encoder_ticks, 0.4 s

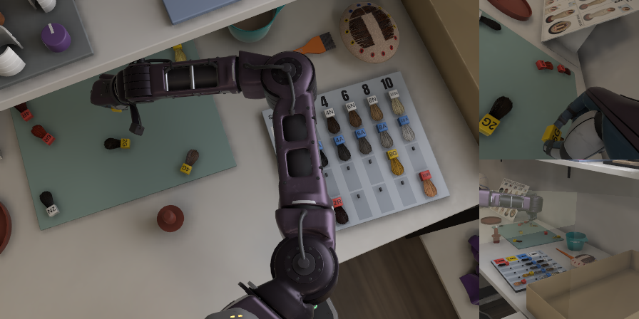R joints 78 51 -92 93 67 -46 16, 570 -189 69, 3 -10 -99, 85 53 -3, 7, tips 13 25 104, 13 52 105, 6 37 55, -8 33 50, -18 33 45. Torso joints 597. Base. Camera 128 -84 1130, 15 -17 -97, -75 -66 0
2936,2630,1004,3105,2808,1525,2226,7,13,25,104,13,52,105,6,37,55,-8,33,50,-18,33,45,597,0,0,2048

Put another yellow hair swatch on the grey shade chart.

2948,2740,1002,3206,2850,1442,2386,0,14,37,100,14,42,102,6,37,53,-9,33,49,-17,33,44,598,0,0,2048
